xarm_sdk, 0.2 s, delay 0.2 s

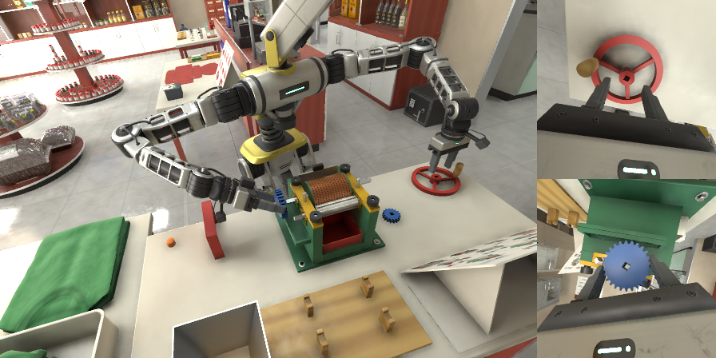R 356 -248 155, 44 77 -46, -88 27 -39, 76. L 472 332 67, 0 0 -100, -23 -97 0, 54. Base. Camera 809 -487 661, -69 35 -63, 52 85 -11
right.set_servo_cartesian([355.8, -247.8, 155.3, -140.0, 53.0, -73.3])
right.set_gripper_position(585)
left.set_servo_cartesian([472.5, 331.6, 67.2, 179.8, 0.1, -13.6])
left.set_gripper_position(418)
base.move(0.0, 0.0, 0.0)

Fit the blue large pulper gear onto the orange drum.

right.set_servo_cartesian([357.0, -243.3, 156.9, -139.9, 53.0, -73.2])
right.set_gripper_position(507)
